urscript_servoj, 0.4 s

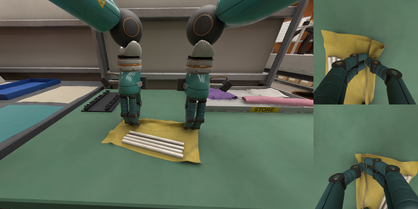R joints 101 43 -103 91 101 -63 -113, 470 -98 18, -1 0 -100, -100 5 1, 0, tips 0 -7 146, 12 5 147, -12 4 147. L joints 106 35 -110 81 -68 60 49, 492 67 19, -3 0 -100, 98 -18 -3, 0, tips 0 7 146, 12 -5 148, -12 -6 148. Torso joints 484. Base. Head 0 26. Camera 199 0 212, 90 0 -44, 0 -100 0
servoj([1.7641, 0.7466, -1.7947, 1.5934, 1.7692, -1.1068, -1.9648]) # right
rq_move(255) # right
set_thumb([0.000, -0.007, 0.146]) # right
set_index([0.012, 0.005, 0.147]) # right
set_middle([-0.012, 0.004, 0.147]) # right
servoj([1.8551, 0.6035, -1.9213, 1.4216, -1.1905, 1.0483, 0.8515]) # left
rq_move(255) # left
set_thumb([0.000, 0.007, 0.146]) # left
set_index([0.012, -0.005, 0.148]) # left
set_middle([-0.012, -0.006, 0.148]) # left
set_torso([0.484])
set_base([0.000, 0.000, 0.0000])
set_head([-0.0024, 0.4508])

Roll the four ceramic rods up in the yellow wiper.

servoj([1.7721, 0.7545, -1.7897, 1.6009, 1.7735, -1.1160, -1.9640]) # right
set_thumb([0.000, 0.004, 0.141]) # right
set_index([0.012, -0.004, 0.144]) # right
set_middle([-0.012, -0.005, 0.143]) # right
servoj([1.8627, 0.6087, -1.9188, 1.4266, -1.1870, 1.0564, 0.8521]) # left
set_thumb([0.000, -0.004, 0.142]) # left
set_index([0.012, 0.004, 0.144]) # left
set_middle([-0.012, 0.004, 0.144]) # left
